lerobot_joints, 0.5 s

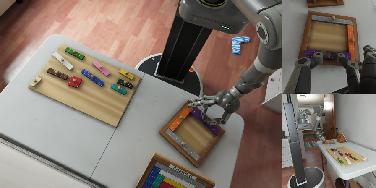R joints -19 66 27 124 88 -73 98, 446 179 56, 50 -32 -80, -45 -89 8, 10, tips 0 -18 176, 30 111 168, 0 15 178, -30 111 167. Torso joints 868. Camera 880 -147 1015, -43 -2 -90, -26 96 10
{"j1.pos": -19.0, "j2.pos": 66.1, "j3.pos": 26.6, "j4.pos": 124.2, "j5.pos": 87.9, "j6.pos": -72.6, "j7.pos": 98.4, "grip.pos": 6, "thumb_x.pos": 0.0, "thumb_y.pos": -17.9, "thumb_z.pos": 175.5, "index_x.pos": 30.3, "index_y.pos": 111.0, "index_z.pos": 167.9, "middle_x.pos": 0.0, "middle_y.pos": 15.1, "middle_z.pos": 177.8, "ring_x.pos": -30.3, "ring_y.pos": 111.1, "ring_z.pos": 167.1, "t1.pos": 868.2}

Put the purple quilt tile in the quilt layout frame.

{"j1.pos": -19.0, "j2.pos": 67.4, "j3.pos": 26.4, "j4.pos": 124.3, "j5.pos": 85.0, "j6.pos": -72.9, "j7.pos": 101.8, "grip.pos": 0, "thumb_x.pos": 0.0, "thumb_y.pos": -15.9, "thumb_z.pos": 174.9, "index_x.pos": 30.3, "index_y.pos": 110.9, "index_z.pos": 167.9, "middle_x.pos": 0.0, "middle_y.pos": 10.5, "middle_z.pos": 176.1, "ring_x.pos": -30.3, "ring_y.pos": 110.8, "ring_z.pos": 167.3, "t1.pos": 868.9}
